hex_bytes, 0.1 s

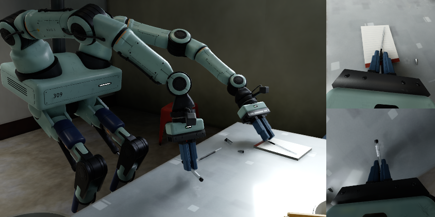R 56 380 740, 10 96 -25, -94 0 -35, 8. L 338 389 950, 32 66 -68, -91 1 -42, 12. Camera 419, -1 28 96, 100 5 0

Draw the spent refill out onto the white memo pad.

800800800800800800FFF800800800800800800890
